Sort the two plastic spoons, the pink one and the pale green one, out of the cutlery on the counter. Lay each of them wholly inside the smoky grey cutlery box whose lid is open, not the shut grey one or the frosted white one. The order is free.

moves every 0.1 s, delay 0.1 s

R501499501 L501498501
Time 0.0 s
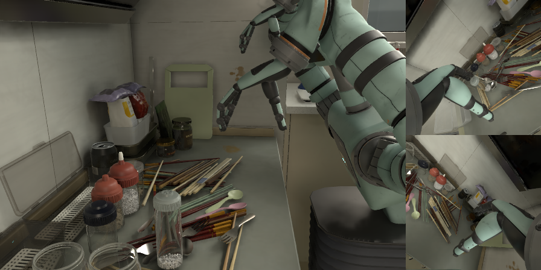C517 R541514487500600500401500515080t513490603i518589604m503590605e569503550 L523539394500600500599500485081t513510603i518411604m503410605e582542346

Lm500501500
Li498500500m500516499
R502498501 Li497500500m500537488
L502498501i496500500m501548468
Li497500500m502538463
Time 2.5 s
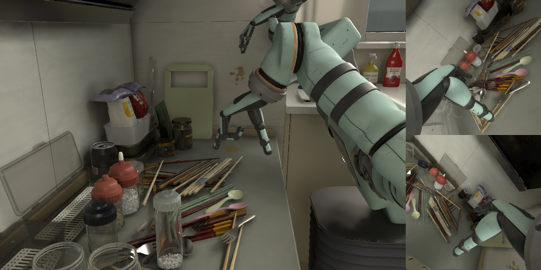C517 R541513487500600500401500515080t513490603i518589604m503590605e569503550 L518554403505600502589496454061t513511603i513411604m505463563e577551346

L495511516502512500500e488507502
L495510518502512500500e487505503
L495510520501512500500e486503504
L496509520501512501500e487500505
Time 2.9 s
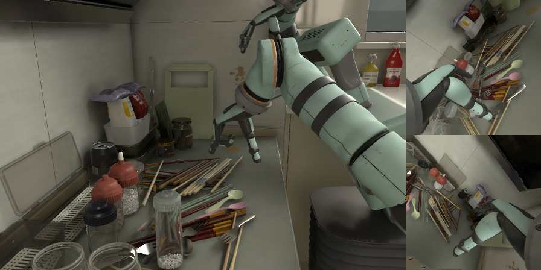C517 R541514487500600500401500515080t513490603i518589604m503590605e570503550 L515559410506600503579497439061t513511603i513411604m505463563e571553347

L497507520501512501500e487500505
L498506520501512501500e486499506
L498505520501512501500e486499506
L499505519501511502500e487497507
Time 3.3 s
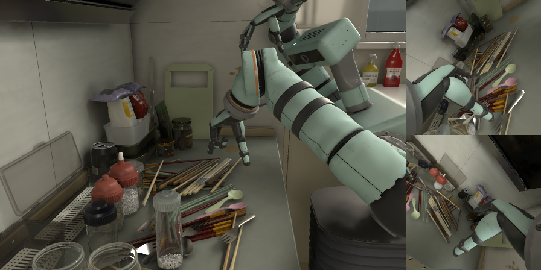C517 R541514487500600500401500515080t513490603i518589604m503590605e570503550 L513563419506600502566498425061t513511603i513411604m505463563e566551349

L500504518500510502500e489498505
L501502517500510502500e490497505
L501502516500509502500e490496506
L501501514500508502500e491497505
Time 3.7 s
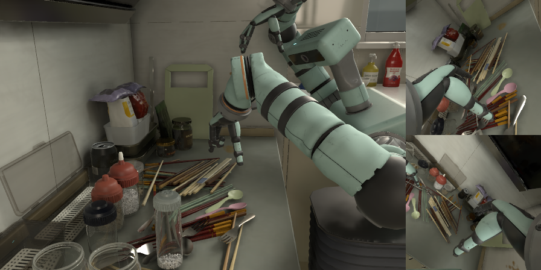C517 R541514487500600500401500515080t513490603i518589604m503590605e570503550 L513564426503600501555499417061t513511603i513411604m505463563e563550351

L501501512500507502500e493495505
L502500510500505501500e495495504
L502500509500504501500e495496504
L501499507500504501500e495498503
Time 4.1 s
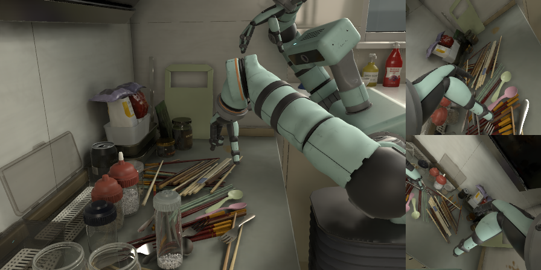C517 R541514487500600500401500515080t513490603i518589604m503590605e570503550 L513566431501600500547500411061t513511603i513411604m505463563e560547353

L501499505500503501500e497496503
L502499504500502501500
hold
hold
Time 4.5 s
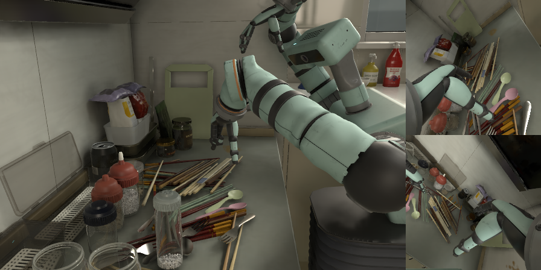C517 R541514487500600500401500515080t513490603i518589604m503590605e570503550 L513566432500600500544500410061t513511603i513411604m505463563e560546353

L501498501
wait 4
L502498501
L502497501
L502497501
hold
hold
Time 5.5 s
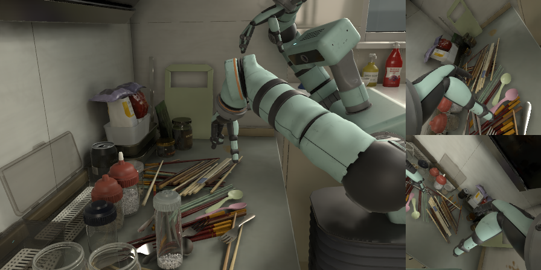C517 R541514487500600500401500515080t513490603i518589604m503590605e570503550 L513565432500600500544500410061t513511603i513411604m505463563e560546353

L501505501t500498501i500502501
L501511501499501500500t500493501i500507501
L501513501t500490498i499511496
L501514501t500488494i500511493
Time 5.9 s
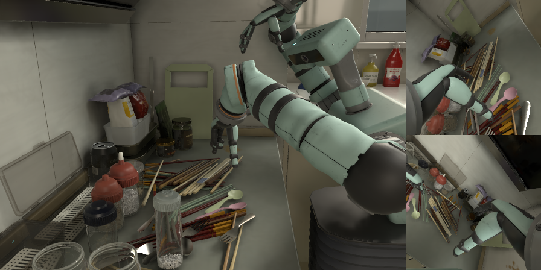C517 R541514487500600500401500515080t513490603i518589604m503590605e570503550 L513570433500600500543499410053t513506604i513418605m505463563e560546353

L502514500i500512487
L502513500i500511489
L501511501t497501492i500511493
L501509501i501510498
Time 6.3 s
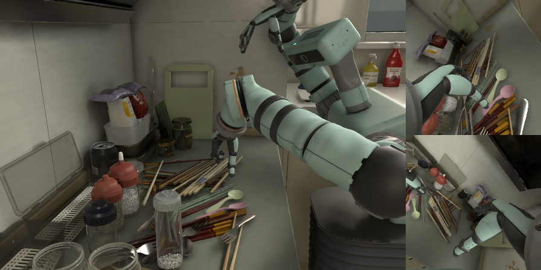C517 R541513487500600500401500515080t513490603i518589604m503590605e570503550 L513576433500600500543500410031t514492605i513433592m505463563e562547352

Lt499501487i502511500
Lt500494492i501505500
Lt501490495i501505500
Lt501489497i500502500
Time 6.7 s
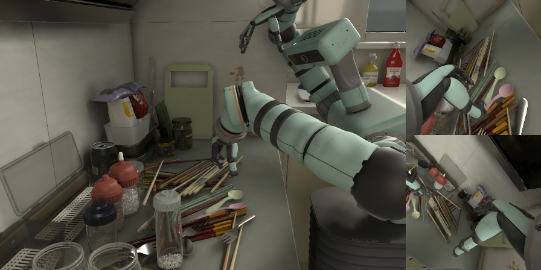C517 R541514487500600500401500515080t513490603i518589604m503590605e570503550 L513578433500600500543499410023t514489592i515442592m505463563e562547352

Lt501492499
L501499501t500495500
Lt500498499i501506498m500500498
Lt500492497i502512495m500500497
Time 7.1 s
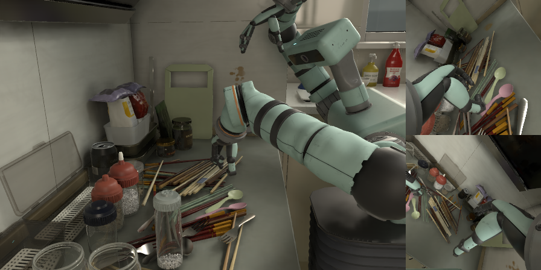C517 R541514487500600500401500515080t513490603i518589604m503590605e570503550 L513578433500600500543499410014t514480591i515445591m505463562e562547352

L501499500t500497499i500499500m499500500
L501505500t500496499i499500500m500500501
L501513501500500501500t500501501i499495502
L501521501i499496501
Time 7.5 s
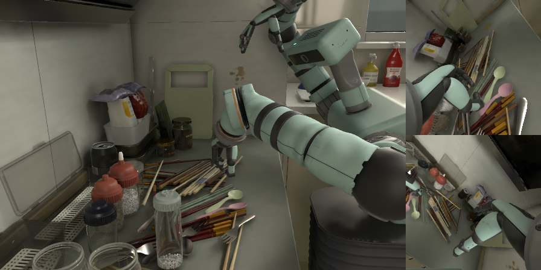C517 R541514487500600500401500515080t513490603i518589604m503590605e570503550 L513581433500600500543500410008t514476589i515448590m505463562e563548351

L501527501t500501501
L501529501
L502529500
L501525500
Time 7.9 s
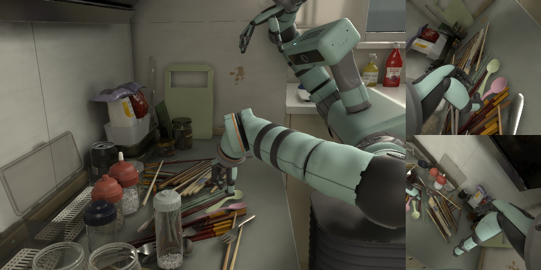C517 R541514487500600500401500515080t513490603i518589604m503590605e570503550 L513594433500600500543500410011t514477590i514444591m505463562e563550351

L501520501
L501514501
L501508500
L501502500
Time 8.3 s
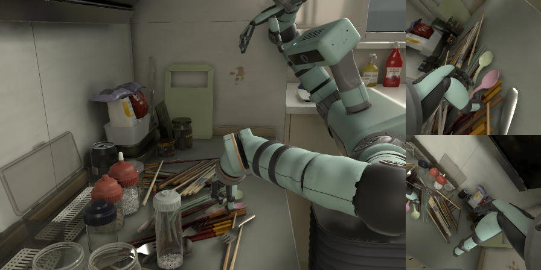C517 R541514487500600500401500515080t513490603i518589604m503590605e570503550 L513602433500600500543500410011t514477590i514444591m505463562e562552350

L501499501
hold
Lt501495500i501504500
hold
Li500504500
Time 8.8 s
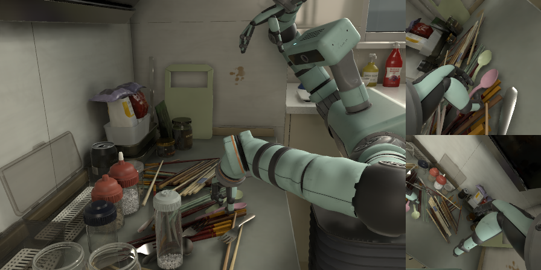C517 R541514487500600500401500515080t513490603i518589604m503590605e570503550 L513602433500600500543500410008t514475590i515445591m505463562e562552351

Lt500498500i500504500
Li500504500
Lt500499500i501504500
Lt500498500i501505500
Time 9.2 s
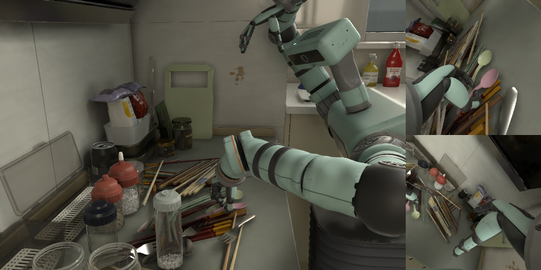C517 R541514487500600500401500515080t513490603i518589604m503590605e570503550 L513602433500600500543500410003t515472590i515450591m505463562e562552351

Lt500497500
Lt500496500i500504500
Lt500501500i499500500
Lt500499499i500502499m500500499
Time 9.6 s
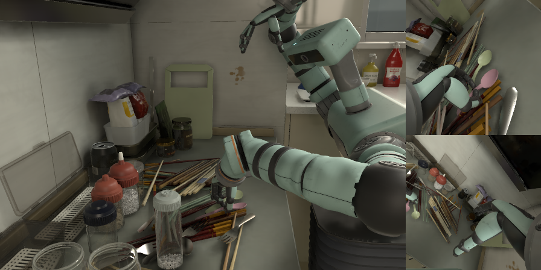C517 R541514487500600500401500515080t513490603i518589604m503590605e570503550 L513602433500600500543500410000t515470591i516454592m505463562e562552351

Lt500498498m500500497
Lt501497498i501504498
Lt500497499m500500497
Lm500500497
hold
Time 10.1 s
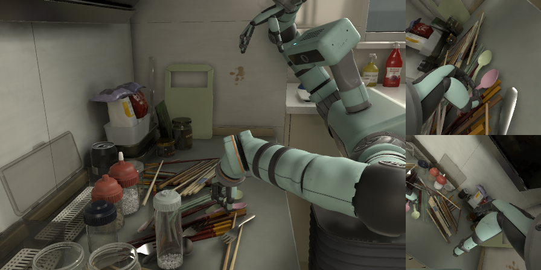C517 R541514487500600500401500515080t513490603i518589604m503590605e570503550 L513602433500600500543500410000t515470590i516454592m506463559e562552351

Lm500500497
hold
hold
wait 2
L501490500
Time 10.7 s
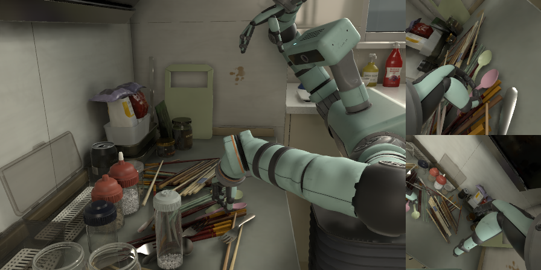C517 R541514487500600500401500515080t513490603i518589604m503590605e570503550 L513602433500600500543500410000t515470590i516454592m506463556e562552351

L500480501
L495469502501498500500
L489462502501495500500
L482455502502492500500
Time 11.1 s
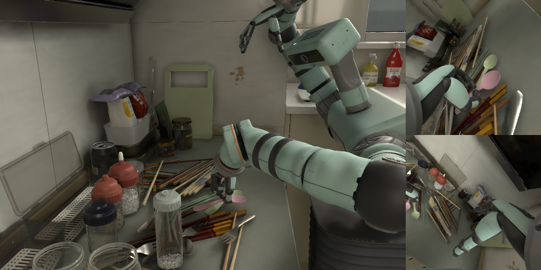C517 R541513487500600500401500515080t513490603i518589604m503590605e570503550 L511592433500600501545501411000t515471591i516454591m506463555e561550351

L477452503502490500500e483497510
L474452504502489500500e478496514
L471453505503488500500
L465459505503486501500
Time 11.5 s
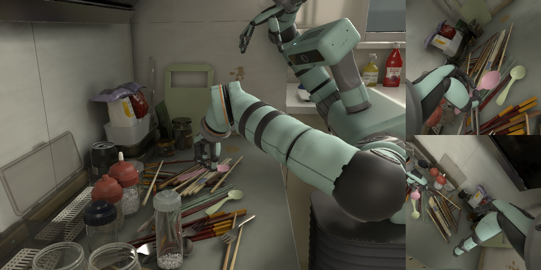C517 R541513487500600500401500515080t513490603i518589604m503590605e569502550 L500572434500600504558503419000t515471591i516454591m506463555e553548357

L459466506503484501500
L453473506503483500500
L449480507504482501500
L448488507504482501500
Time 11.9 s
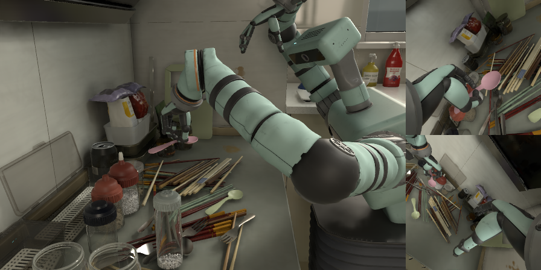C517 R541514487500600500401500515080t513490603i518589604m503590605e569502550 L481558436500600509576506435000t514471591i516455591m506463555e540547368

L448492507504482501500
L447496507503481502500
L446499507503481502500
L446501507503481502500
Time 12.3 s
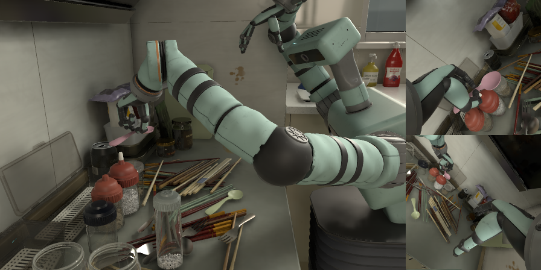C517 R541514487500600500401500515080t513490603i518589604m503590605e570502550 L457555438497599515590509458000t515470591i516455591m506463555e529547383

L447504507503482501500
L453515506502485499500
L463528505501488498500
L479535503500492497500
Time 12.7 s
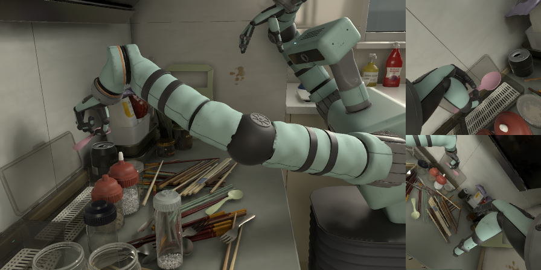C517 R541514487500600500401500515080t513490603i518589604m503590605e570502550 L435560441497598518598507481000t514470591i516455591m506463555e522547403

L492536500499497497500
L499527499499500498500
L501516500499500499500
L502507500
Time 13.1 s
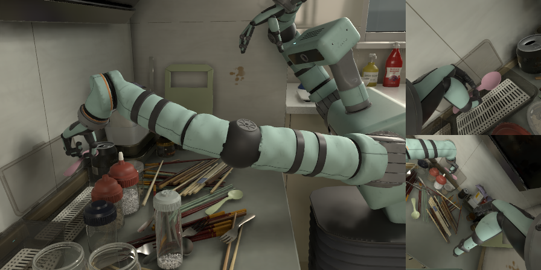C517 R541514487500600500401500515080t513490603i518589604m503590605e570502550 L431573441501598518599502485000t514471591i516455591m506463555e520552405

hold
L503499500500500500500
hold
L502499500
L502502500500497499500
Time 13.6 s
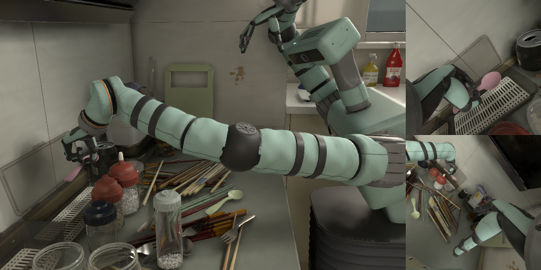C517 R541514487500600500401500515080t513490603i518589604m503590605e570502550 L431575441501598517599502485000t514471591i516455591m506463555e520553405

L502505499500492497500t501496498i500502499
L502507498500489496500
L503509498500487496500e499499506
L503514497500486495500
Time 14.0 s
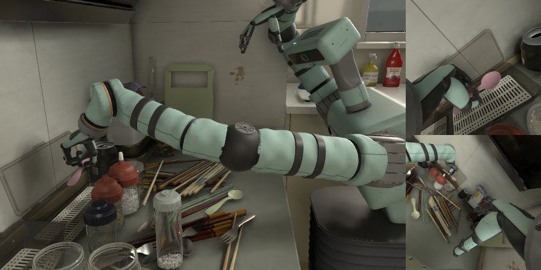C517 R541514487500600500401500515080t513490603i518589604m503590605e570502550 L431578440504598518600497498000t515470591i516454592m506463555e520553406

L502518497500487495500
L502523498500491495500
L502526499500496496500
L503523500500500497500
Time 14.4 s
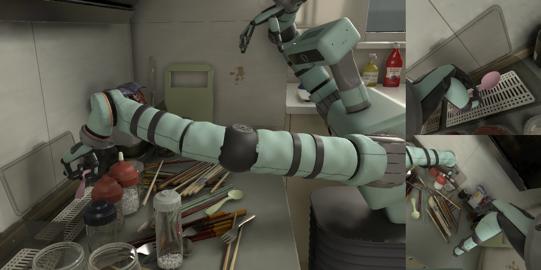C517 R541514487500600500401500515080t513490603i518589604m503590605e570502550 L431588439508598519598489514000t515470591i516454592m506463555e519556408

L503518500500501498500
L503512500500500499500
L503507500500500499500t500498499i500502499
L502503500t500499500i500501500
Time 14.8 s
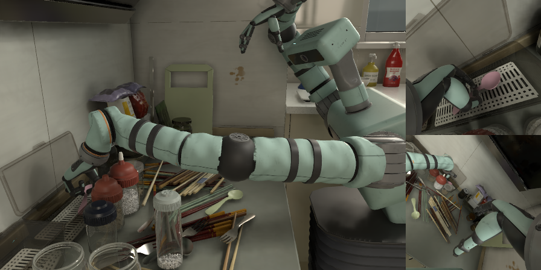C517 R541514487500600500401500515080t513490603i518589604m503590605e570502550 L431596439511597519598486514000t515470591i516454592m506463555e519559408

Lt500501500i500499500
Lt500502500i500498500
Lt500503500i500497500
Lt500506500i499493500m500500502
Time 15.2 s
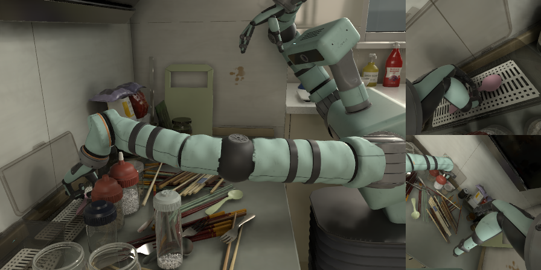C517 R541514487500600500401500515080t513490603i518589604m503590605e570502550 L431597439512597519598486513001t515471591i516453592m506463555e519560408

Lt500503500m500500505
Li499495500
Lm500500505
hold
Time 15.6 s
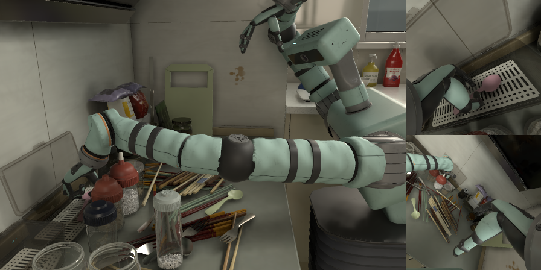C517 R541514487500600500401500515080t513490603i518589604m503590605e570502550 L431596439512597519598486513007t515475591i515447592m506463560e519560408

hold
hold
hold
L504498500
L505498500
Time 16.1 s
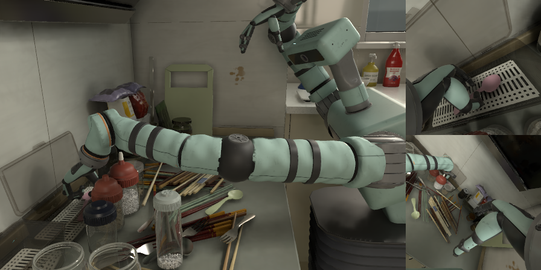C517 R541514487500600500401500515080t513490603i518589604m503590605e570502550 L431596439512597519598486513008t515475591i515446592m506463562e519560408

hold
hold
hold
L502490500
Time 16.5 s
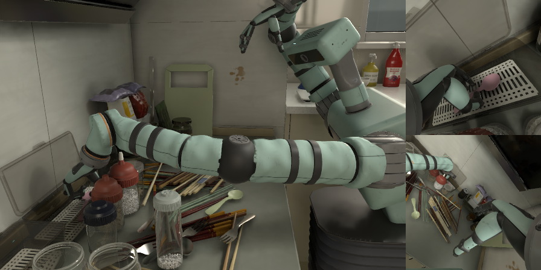C517 R541514487500600500401500515080t513490603i518589604m503590605e570502550 L431597439512597519598486513008t515475591i515446592m506463562e519560407

L502481500500500501500
L503472501500499502500
L504463500499499503500t500502500i500498500
L504455500499499506500
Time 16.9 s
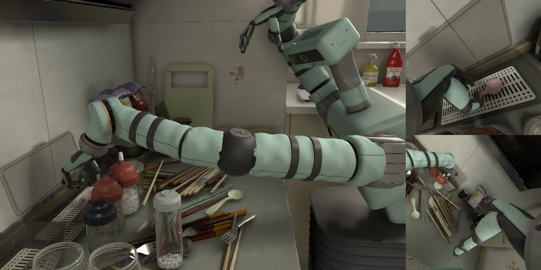C517 R541514487500600500401500515080t513490603i518589604m503590605e570502550 L431585439509598519598488514008t515475591i515446592m506463562e519554408

L505450501499499508500
L508448501499500509500e505477495
L513451501498501508500
L527463501498506506500
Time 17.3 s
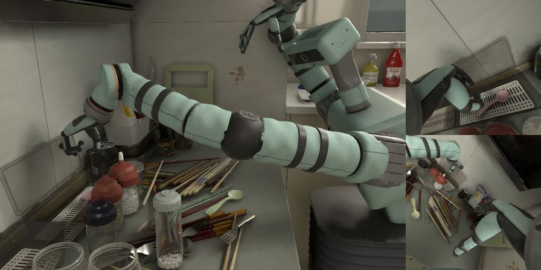C517 R541514487500600500401500515080t513490603i518589604m503590605e570502550 L433566439498598517599500515010t514477591i515444592m506463562e521547406

L542476502497512504500
L550488502497515502500
L553495502497517500500
L553499503497517498500
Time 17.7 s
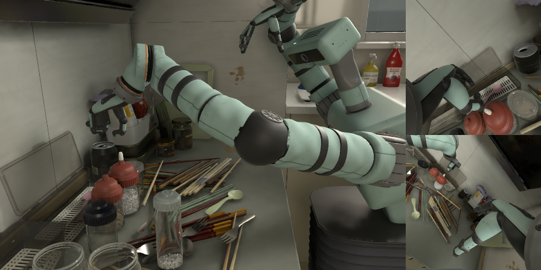C517 R541514487500600500401500515080t513490603i518589604m503590605e570502550 L453558440494599513600507494010t514477591i515444592m506463562e529544385

L553499503497517498500
L553500503497517498500e517498474
L553502503497517498500e518497477
L552506503497516498500
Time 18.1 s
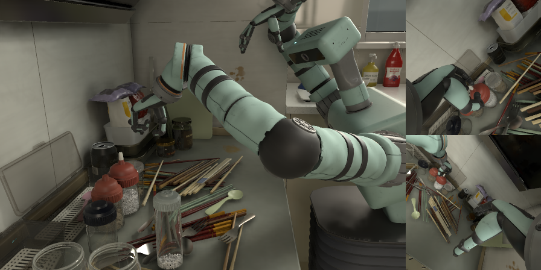C517 R541513487500600500401500515080t513490603i518589604m503590605e569502550 L476558441497600509595506469010t515477591i515444592m506463562e538542372

L551511503496516498500
L550513504497515499500
L549517504497515499500
L546521503497514498500
